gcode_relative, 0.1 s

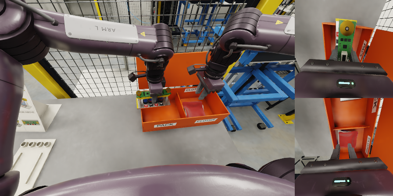R 424 -281 233, 0 0 -100, 100 3 0, 25. L 450 -67 207, 0 -1 -100, 100 3 0, 31. Base. Head -6 53. Camera 130 -7 628, 60 -6 -80, -10 -100 0

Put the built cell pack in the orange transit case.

T1 G91 G1 X0.1 Y-0.7 Z-0.2
T2 G91 G1 X0.1 Y-0.7 Z-0.1 A0.0 B0.0 C0.0 S0.0
M100 (base) 2.1 -5.6 0.0
